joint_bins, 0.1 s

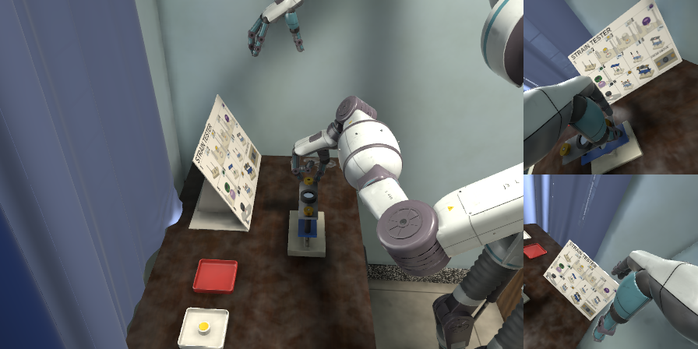R joints -4 146 -36 109 33 17 101, 529 -628 468, 0 0 -100, 100 0 0, 119, tips 21 -14 152, 30 130 154, 6 130 155. L joints 66 -5 -89 95 20 -91 82, 487 -356 170, 1 -1 -100, -97 24 -1, 16, tips 21 -32 154, 23 -83 155, 9 -54 93. Torso joints 560. Base. Camera 786 710 976, -12 -80 -59, -99 16 -2

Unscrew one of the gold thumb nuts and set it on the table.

128 128 128 128 128 128 128 255 128 128 128 128 128 128 128 128 128 128 133 129 133 128 128 127 33 128 128 128 128 128 128 128 128 128 128 128 128 128
